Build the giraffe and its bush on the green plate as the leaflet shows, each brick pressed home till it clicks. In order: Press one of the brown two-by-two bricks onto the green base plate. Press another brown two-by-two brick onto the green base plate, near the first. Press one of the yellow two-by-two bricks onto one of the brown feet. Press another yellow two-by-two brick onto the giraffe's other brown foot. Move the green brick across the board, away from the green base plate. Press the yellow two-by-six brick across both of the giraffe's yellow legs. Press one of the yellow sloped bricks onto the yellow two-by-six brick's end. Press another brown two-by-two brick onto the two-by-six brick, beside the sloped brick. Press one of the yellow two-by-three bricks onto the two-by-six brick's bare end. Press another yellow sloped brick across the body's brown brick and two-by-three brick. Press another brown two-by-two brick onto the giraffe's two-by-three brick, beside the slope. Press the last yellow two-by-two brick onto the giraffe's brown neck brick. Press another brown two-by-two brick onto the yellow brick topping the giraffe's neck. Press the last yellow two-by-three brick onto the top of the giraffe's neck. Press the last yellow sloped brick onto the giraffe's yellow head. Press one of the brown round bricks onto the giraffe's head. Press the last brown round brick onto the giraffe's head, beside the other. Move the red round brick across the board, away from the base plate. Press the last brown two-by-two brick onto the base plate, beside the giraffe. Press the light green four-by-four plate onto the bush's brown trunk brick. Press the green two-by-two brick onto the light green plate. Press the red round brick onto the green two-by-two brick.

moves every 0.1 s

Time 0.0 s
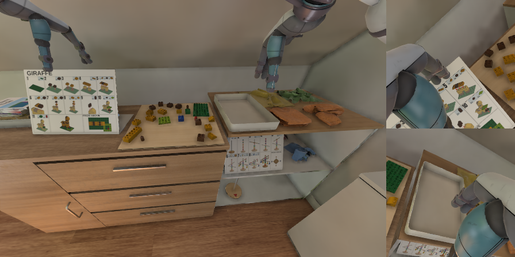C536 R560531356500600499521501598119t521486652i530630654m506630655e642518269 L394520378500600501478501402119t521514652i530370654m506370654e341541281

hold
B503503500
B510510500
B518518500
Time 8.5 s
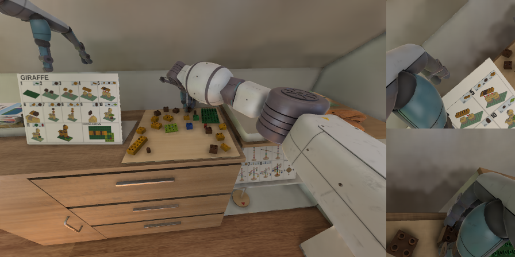C536 R497593430500600500549500587026t522533653i530580654m506580655e559541317 L394520378500600501478501402119t521514652i530370654m506370654e341541281

Rt503530490m500489496
R500497500t503530490i499480493m500488495
R500491500
R500485500
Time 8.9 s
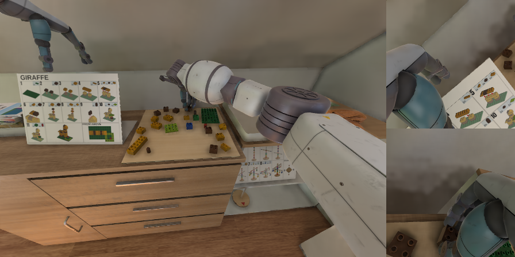C536 R497591430500600500549500587025t522534653i530580654m505580655e559540317 L394520378500600501478501402119t521514652i530370654m506370654e341541281

R500480499
R500483499
hold
R500499501
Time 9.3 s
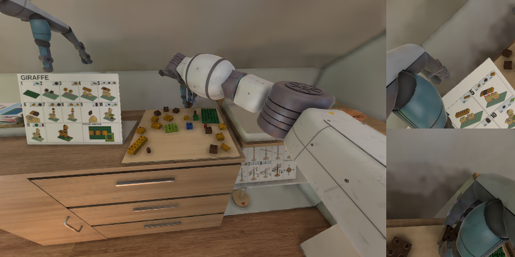C536 R497586430500600500549500587025t522534653i530580654m505580655e559538318 L394520378500600501478501402119t521514652i530370654m506370654e341541281

hold
hold
R512498498500494500500
R524496497500488500500e537498496
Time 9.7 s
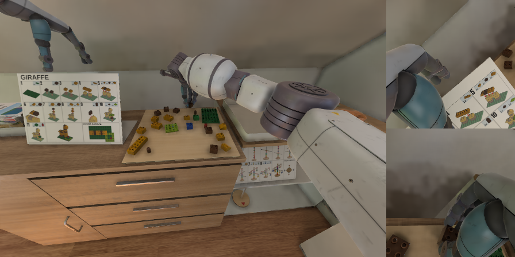C536 R500585429501600500544500590025t522534653i530580654m505580655e562538317 L394521378501600501478501402119t521514652i530370654m506370654e342541281

R533497498500485501500e547500493
R533499498500484501500e546503491
R533501498499484501500e543505490
R532500498499484501500
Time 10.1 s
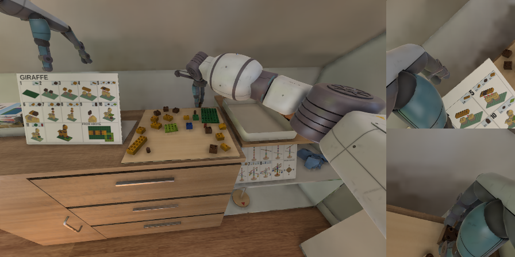C536 R513584428500600500522500597025t522534653i530580654m505580655e579538314 L394520378500600501478501402119t521514652i530370654m506370654e341541281

R532501497499484501500
R531504497499485501500
R526511498500488501500
R518516499500491501500
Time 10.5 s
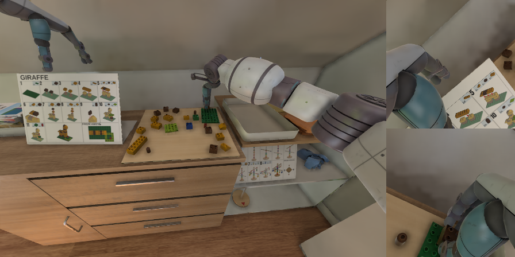C536 R524587427499600499502501600025t522534653i530580654m505580655e593542309 L394520378500600501478501402119t521514652i530370654m506370654e341541281

R509512500
R502505500499498500500
hold
R500499500500500500500
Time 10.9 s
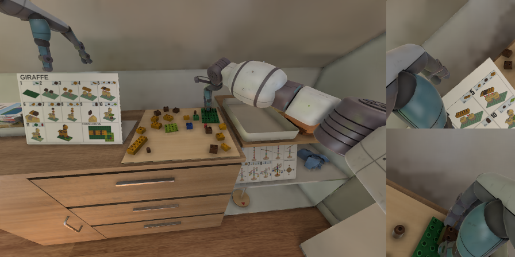C536 R526590427499600498499502600025t522534653i530580654m505580655e595544308 L394520378500600501478501402119t521514652i530370654m506370654e341541281

hold
R503499499
R505499499501501500500e505496498
R504498499
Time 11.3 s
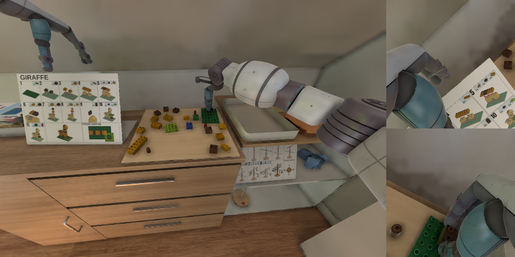C536 R527590427499600500500500600025t522534653i530580654m505580655e596544308 L394520378500600501478501402119t521514652i530370654m506370654e341541281

hold
hold
hold
R499501500
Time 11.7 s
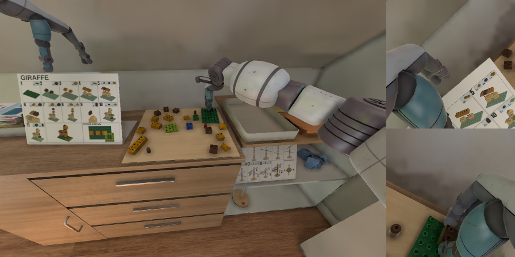C536 R527589427499600500500500600025t522534653i530580654m505580655e597543308 L394521378500600501478501402119t521514652i530370654m506370654e341541281

R499503500500500499500
R499504500
R500505501
R501504501
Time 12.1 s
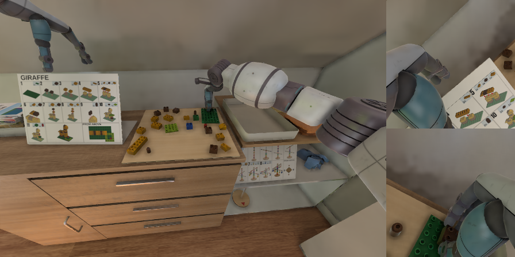C536 R527591427500600500500500600025t522534653i530580654m505580655e596544308 L394521378500600501478501402119t521514652i530370654m506370654e341541281

R500503500
R500501499
R501501499
hold
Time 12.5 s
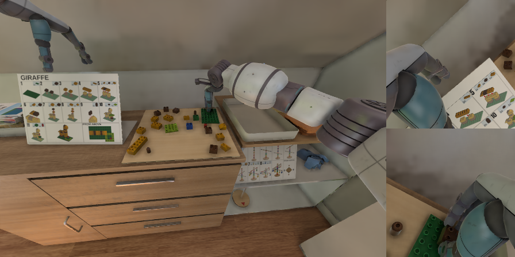C536 R527591427500600500500500600025t522534653i530580654m505580654e597544308 L394521378500600501478501402119t521514652i530370654m506370654e341541281

R501501501
R500501502
hold
R498501501
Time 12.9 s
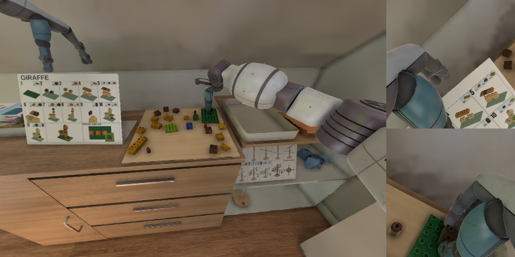C536 R527591427500600500500500600025t522534653i530580654m505580654e596544308 L394520378500600501478501402119t521514652i530370654m506370654e341541281

R498501500
R499501499
hold
R501501499
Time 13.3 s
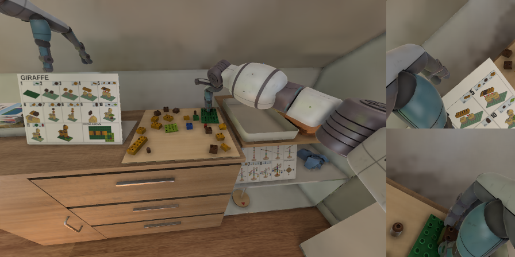C536 R527591427500600500500500600025t522534653i530580654m505580654e596544308 L394521378500600501478501402119t521514652i530370654m506370654e341541281

hold
R501503500
R501504501
R500506501
R500508501
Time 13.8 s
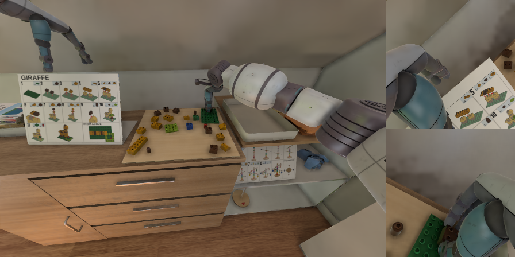C536 R527592427500600500500500600025t522534653i530580654m505580654e596545308 L394520378500600501478501402119t521514652i530370654m506370654e341541281

R501510501
R501511501
R501512501
R501514501
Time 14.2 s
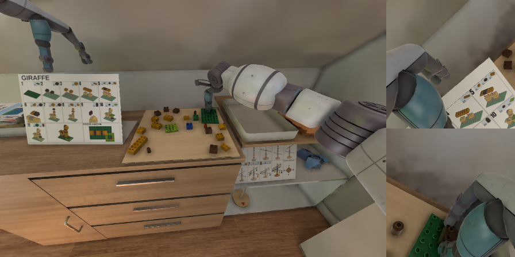C536 R527592427500600500500500600025t522534653i530580654m505580654e596546309 L394520378500600501478501402119t521514652i530370654m506370654e341541282

R501515501
hold
R501502501
hold
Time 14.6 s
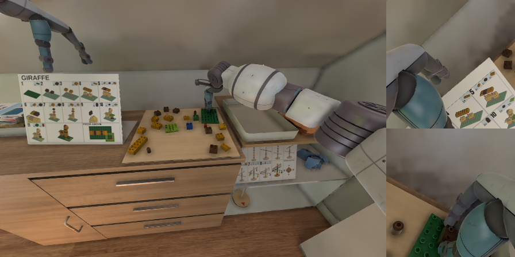C536 R527592427500600499500501600025t522534653i530580654m505580654e596545308 L394521378500600501478501402119t521514652i530370654m506370654e341541281

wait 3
R500503501
R500504500
R500505500
R500508500
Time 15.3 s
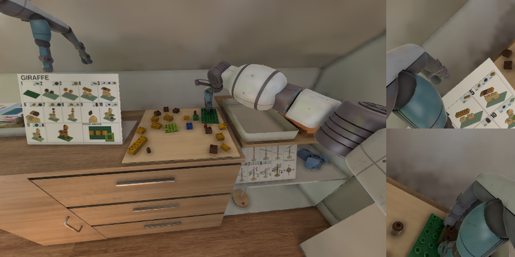C536 R527592427500600500500500600025t522534653i530580654m505579654e596546308 L394520378500600501478501402119t521514652i530370654m506370654e341541281

R500510500
R501512500
R500514500
R500516500
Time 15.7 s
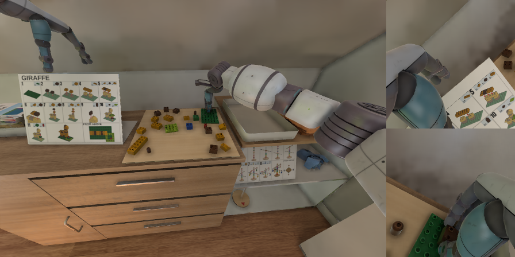C536 R527592427500600500500500600025t522534653i530580654m505580654e596546309 L394520378500600501478501402119t521514652i530370654m506370654e341541282

R500518501
R501520501
R501522501
R501523501
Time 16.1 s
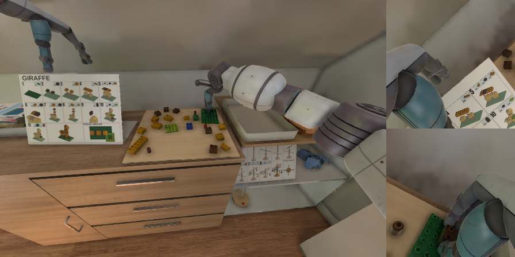C536 R527593428499600500500500600025t522535653i530580654m505580654e596547309 L394520378500600501478501402119t521514652i530370654m506370654e341542282

R500503502
hold
hold
hold
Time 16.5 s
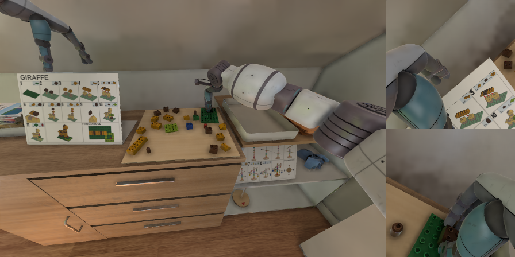C536 R527592427500600499500501600025t522534653i530580654m505579654e596546308 L394520378500600501478501402119t521514652i530370654m506370654e341541281

hold
hold
R501503499t501515496i500490497m500494498
R501502499t500501500i500500501m500499500
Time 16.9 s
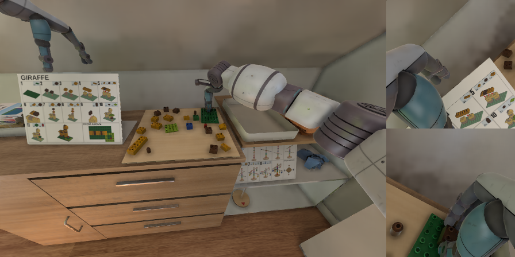C536 R527592427500600500500500600026t522534653i530580654m505580654e596546308 L394520378500600501478501402119t521514652i530370654m506370654e341541281

Rt500499500i500501500m500501500
R500501500
Rt500499500i500501500m500501500
R501498499i500501500m500501500
R502490498t500496500i500504500m500504500
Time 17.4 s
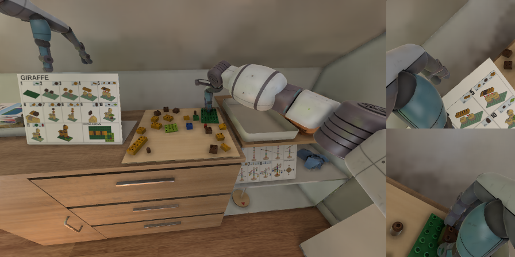C536 R527592427500600500500500600030t522531653i530583655m505582655e596546308 L394520378500600501478501402119t521514652i530370654m506370654e341541281

R503482498
R501485499t500498500m500503500
R500494499m500502500
Rt500501500
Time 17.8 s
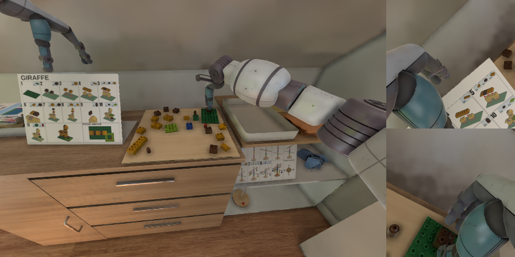C536 R528587426500600500500500600037t522528653i530586655m505585655e597544308 L394520378500600501478501402119t521514652i530370654m506370654e341541281

hold
hold
hold
Rt499503500i500497500m501496500
Rt499505500i500495500m501495500
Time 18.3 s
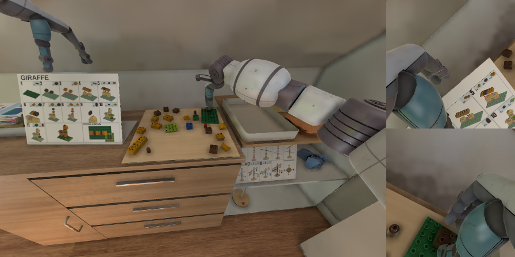C536 R528587426500600500500500600035t522530653i530585655m505586654e597544308 L394520378500600501478501402119t521514652i530370654m506370654e341541281

Rm500495500
Rt500504500i500495500m500495500
Rt500504500i500495500m500495500
Ri500495500m500495500
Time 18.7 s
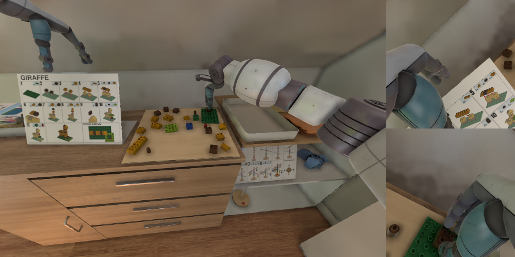C536 R528587426500600500500500600023t521535653i530579655m506579655e597544308 L394520378500600501478501402119t521514652i530370654m506370654e341541281

Rt500504500i500495500m500495500
Rt500504500i500495500m500495500
Rt500504500i500495500m500495500
Rt500504500i500495500m500495500
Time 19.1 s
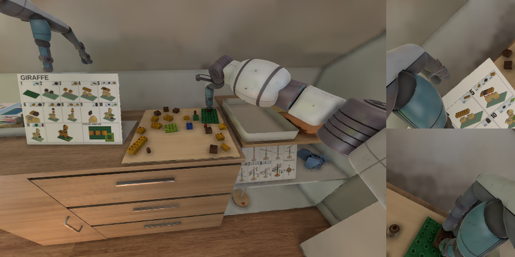C536 R528587426500600500500500600013t522540653i530573655m506573655e597544308 L394520378500600501478501402119t521514652i530370654m506370654e341541281

Rt500504500i500495500m500495500
Rt500504500i500495500m500495500
Rt500504500i500494500m500495500
Rt500505500
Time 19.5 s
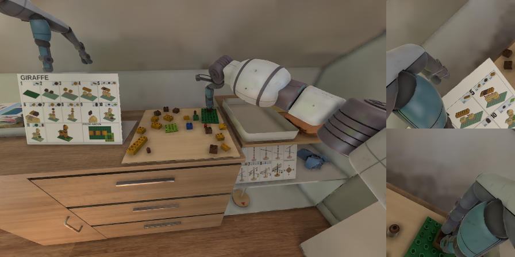C536 R528587426500600500500500600002t522544653i530567655m506567655e597544308 L394521378500600501478501402119t521514652i530370654m506370654e341541281

Rt500505500
Rt500505500
R500501500t500503500
R500503500t500507498i500494498m500497499
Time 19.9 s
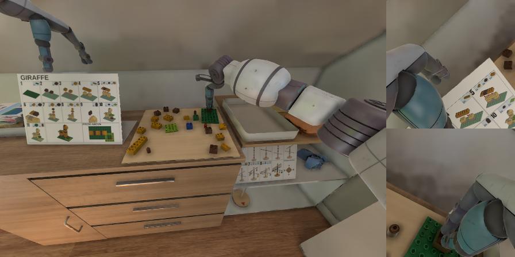C536 R528587426500600500500500600000t522549654i530565655m506565655e597544308 L394521378500600501478501402119t521514652i530370654m506370654e341541281

R500505500t501517494i499488495m500494497
R500507500t502519492i499486494m500493497
R500509500t501511496i499491497m500498499
R500511500t501505498i500493498
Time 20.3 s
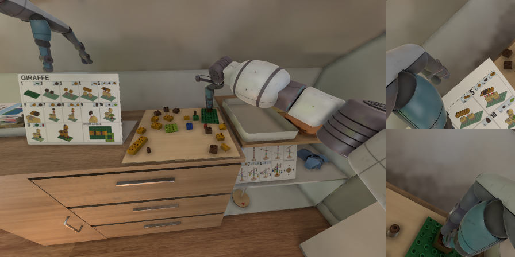C536 R528588426500600500500500600000t521551652i529564655m506561653e597545308 L394520378500600501478501402119t521514652i530370654m506370654e341541281

R501513500t501503499i500495498e500503500
R501515500i500497498m500501500e500503500
R500517500t501507498i500496498e500504500
R500519500
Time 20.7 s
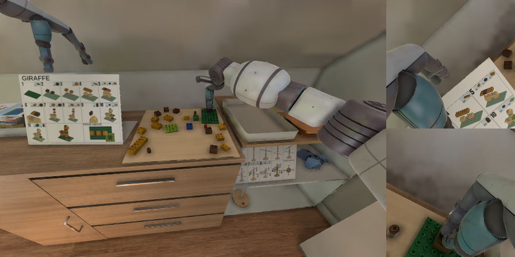C536 R528588427499600501500499600000t521550653i530563654m506562653e597545308 L394521378500600501478501402119t521514652i530370654m506370654e341542282

R500522500t502508497i500494498
R500524500t502509497m500499500
R500503503499500500500t502510497i500492498m500497500
Rt502511496i499491497m500497499
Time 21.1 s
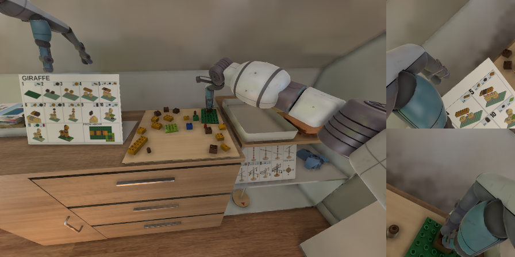C536 R528588427499600502501498600000t521550652i530563654m506561653e597545308 L394520378500600501478501402119t521514652i530370654m506370654e341541282

Rt502512496i499492497m501499499 L500502503
R500504499t502510497i499494497
Rt502512496i500492496
Rt502513496m500498499
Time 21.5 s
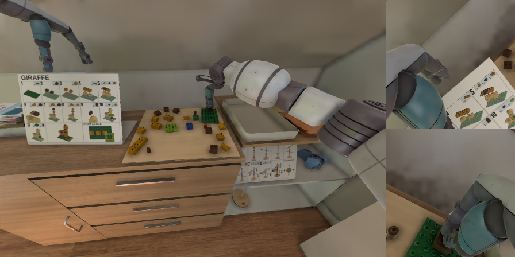C536 R528588427499600501501499600000t521552652i530564654m506562653e597545308 L394520378500600501478501402119t521514652i530370654m506370654e341541281

R500503501t502512496m500498499
R500499501t502502499i499501499m499507501
R497495500500499500500t501485501i500514501m499522503
R484488498501496500500t501476501i501523500m500525501
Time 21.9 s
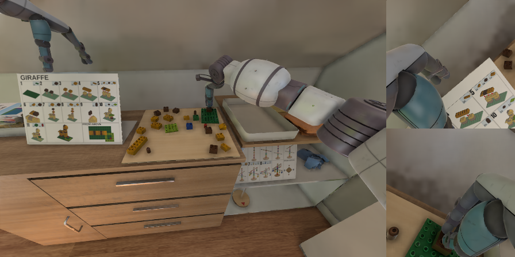C536 R527586427499600501500499600006t521546652i530571655m505575655e597544307 L393521378500600501478501402119t521514652i530370654m506370654e341541281

R469485496501492500500t500476501i500518500m500517499e487491506
R455489494500489499500t500484500i500515500m500511499e479492508
R448495494499486499500t500493500m500506500e474496509
R444500493499485500500
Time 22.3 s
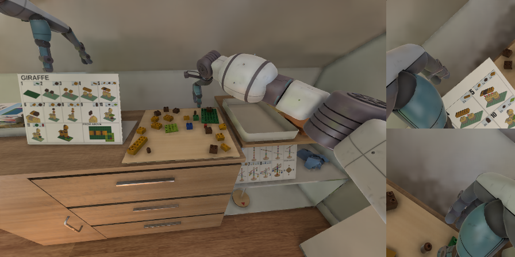C536 R507582425500600501482499598044t521526653i530589655m506590654e589542311 L394521378500600501478501402119t521514652i530370654m506370654e341541281

R445501494500485500500
R445501493500485500500
R444501493500485500500e466501508
R444501493500485500500e464501507
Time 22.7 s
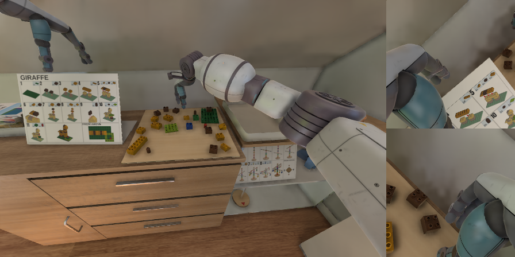C536 R484583422500600500461500592045t521525653i530590655m506591654e575543315 L394520378500600501478501402119t521514652i530370654m506370654e341541281

R444501493500485500500e462502506
R444503493500485501500e463493505
R447503493500486500500e463481504
R455502494500488500500e468483501
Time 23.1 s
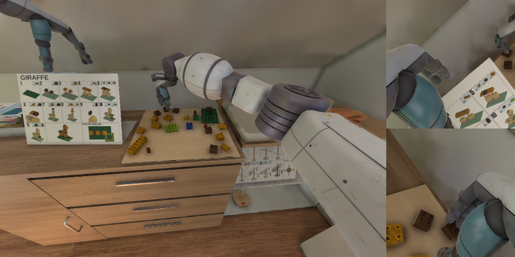C536 R461584419501600500442501582045t521525653i530590655m506591654e558539317 L394521378500600501478501402119t521514652i530370654m506370654e341541281

R465503495500490501500e473494501
R481503498
hold
R501500501501500500500
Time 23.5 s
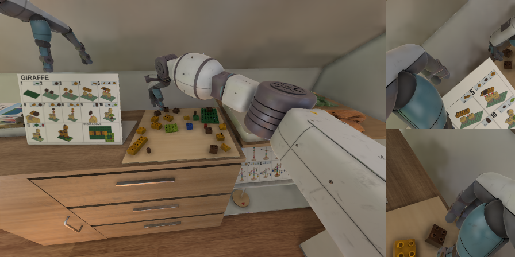C536 R454584419500600500437500578045t521525653i530590655m506591654e551538318 L394521378500600501478501402119t521514652i530370654m506370654e341541281

hold
hold
R493505499
R486510499
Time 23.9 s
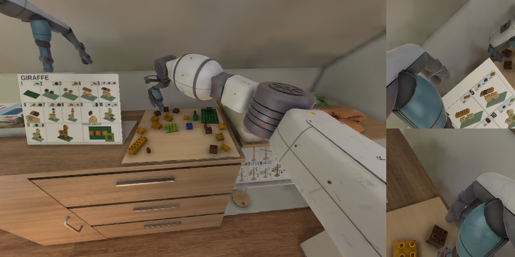C536 R452586419500600500437500578045t521525653i530590655m506591654e550538318 L394521378500600501478501402119t521514652i530370654m506370654e341541281

R487515499
R493516500
R499516500
R500513500
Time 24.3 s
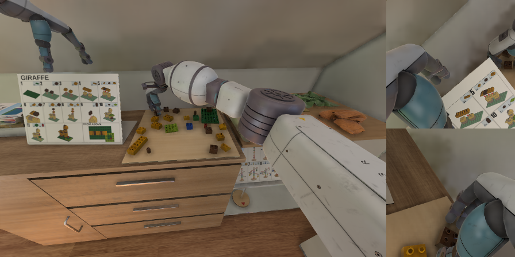C536 R450592419500600500437500578045t521525653i530590655m506591654e547542318 L394521378500600501478501402119t521514652i530370654m506370654e341541281

hold
R500503500499500500500
hold
hold
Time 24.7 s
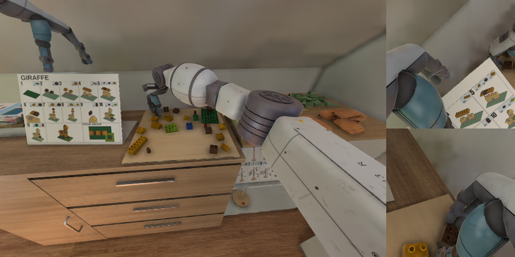C536 R450593419500600500437500578045t521525653i530590655m506591654e547543318 L394521378500600501478501402119t521514652i530370654m506370654e341541281

Rt500503500i500498500m500499500
Rt500506500i500494500m500495500
hold
Rt500505500i500494500m500495500
Rt500504500i500494500m500495500
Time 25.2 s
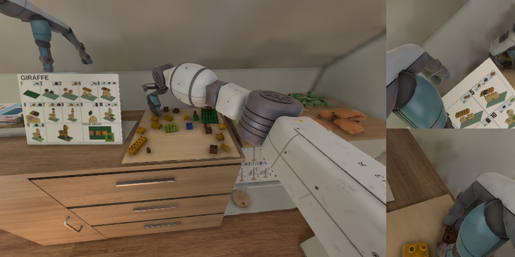C536 R450593419500600500437500578033t522531653i530583655m506585654e547543318 L394521378500600501478501402119t521514652i530370654m506370654e341541281

Rt500504500i500494500m500495500
Rt499500500i500497500m500495500
Rt500499500i500500499m500495500
Rt500506499i499495499m500499500
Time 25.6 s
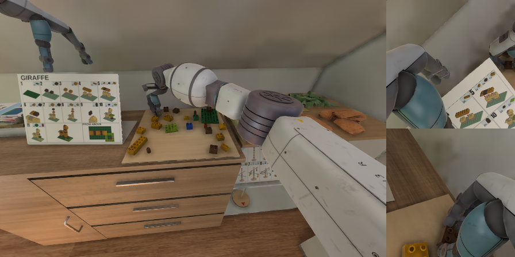C536 R450593419500600500437500578030t521530654i530581655m506580655e547543318 L394521378500600501478501402119t521514652i530370654m506370654e341541281

Rt502519495i499488496m500497498
Rt503530491i499481494m500494497
Rt503531490i500480493m500491496
R500499500i500479493
